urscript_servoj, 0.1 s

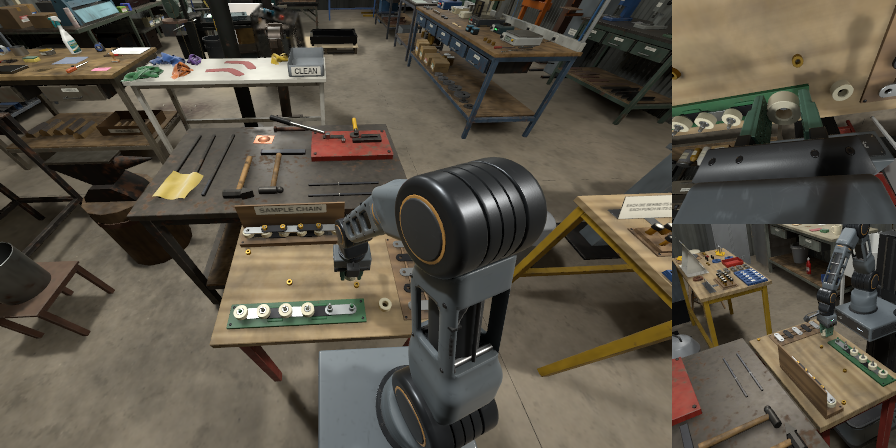R joints -18 15 131 -1 34 19, 378 105 106, 0 -1 -100, 0 -100 1, 36. Torso joints 518. Base. Camera 18 163 724, 66 -3 -75, -5 -100 0
servoj([-0.3224, 0.2698, 2.2852, -0.0101, 0.5880, 0.3288])
rq_move(158)
set_torso([0.518])
set_base([0.000, 0.000, 0.0000])

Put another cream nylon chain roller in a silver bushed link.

servoj([-0.4959, 0.2147, 2.3743, 0.0044, 0.5570, 0.4896])
rq_move(184)
set_base([0.000, 0.000, 0.0001])
